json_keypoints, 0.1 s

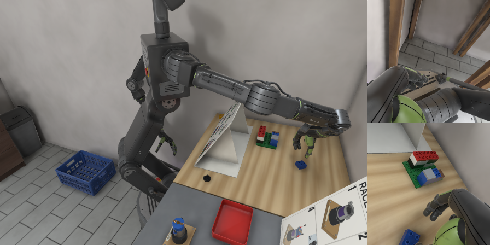R 494 -436 859, -2 -6 -100, 12 99 -6, 45, tips 15 16 124, 24 77 126, 6 76 125, -10 40 66, -21 39 60. L -9 111 556, -35 -70 -63, -94 27 21, 96, tips 15 12 123, 21 -106 124, 4 -106 125, -12 -107 122, -28 -104 102. Base. Camera -156 -1000 1464, 21 83 -53, 96 -27 -4
{"right": {"points": [496.1, -428.4, 978.7, 490.2, -467.9, 861.0, 498.0, -403.4, 856.9], "thumb": [15.1, 16.1, 124.2], "index": [23.7, 76.6, 125.6], "middle": [6.5, 75.8, 125.1], "ring": [-9.7, 40.1, 65.9], "little": [-21.4, 38.8, 59.7]}, "left": {"points": [32.8, 194.5, 631.6, -63.1, 126.7, 568.7, 45.7, 95.1, 543.9], "thumb": [15.2, 12.0, 123.1], "index": [21.1, -105.7, 124.2], "middle": [4.0, -106.3, 125.3], "ring": [-12.5, -106.8, 121.6], "little": [-28.0, -104.4, 102.2]}, "base": [0.0, 0.0, 0.000]}

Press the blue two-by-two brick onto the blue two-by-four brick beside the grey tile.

{"right": {"points": [497.3, -435.7, 960.3, 492.6, -473.7, 842.9, 498.1, -416.1, 838.4], "thumb": [15.1, 23.1, 123.2], "index": [23.7, 72.6, 124.6], "middle": [6.5, 72.8, 124.1], "ring": [-9.7, 40.1, 64.9], "little": [-21.0, 38.9, 59.1]}, "left": {"points": [33.1, 194.6, 631.6, -62.9, 126.7, 568.8, 45.9, 95.1, 543.8], "thumb": [15.0, 11.9, 123.1], "index": [21.1, -105.6, 124.2], "middle": [3.9, -106.2, 125.3], "ring": [-12.6, -106.9, 121.5], "little": [-28.1, -104.4, 102.2]}}
